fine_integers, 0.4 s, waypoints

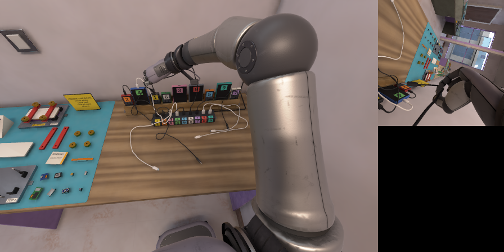R 618 -4 1135, 70 35 -63, -45 89 0, 0, tips 14 34 90, 17 41 91, 6 37 52, -8 36 46. Base. Head -15 53. Camera 123 -21 1484, 58 -15 -80, -26 -97 0
61757,-434,113479,-5219,21976,2458,0,1443,3369,9033,1661,4070,9109,578,3750,5243,-818,3634,4645,0,0,0,-2616,9250

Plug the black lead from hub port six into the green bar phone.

52140,5655,105614,-11240,21905,4221,0,1582,4241,8533,1814,3253,8511,576,3756,5319,-816,3638,4638,3,1,0,-2618,9249
